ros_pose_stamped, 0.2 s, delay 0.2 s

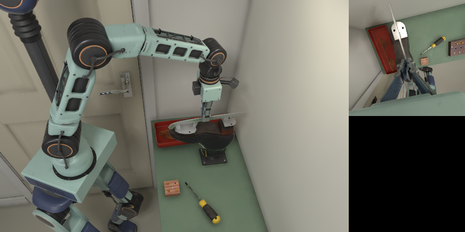R 413 298 1090, 1 -1 -100, 51 -86 1, 3. Base. Camera 542 -382 1891, -22 61 -76, 94 34 0
pose: {position: {x: 0.4129, y: 0.2982, z: 1.0902}, orientation: {x: 0.965, y: 0.263, z: 0.006, w: 0.005}}
gripper: {position: 0.0034}
base: {forward: 0.0000, left: 0.0000, turn_left: 0.000}

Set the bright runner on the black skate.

pose: {position: {x: 0.4046, y: 0.3071, z: 1.0754}, orientation: {x: 0.970, y: 0.242, z: 0.001, w: 0.001}}
gripper: {position: 0.0000}
base: {forward: 0.0000, left: -0.0002, turn_left: 0.000}
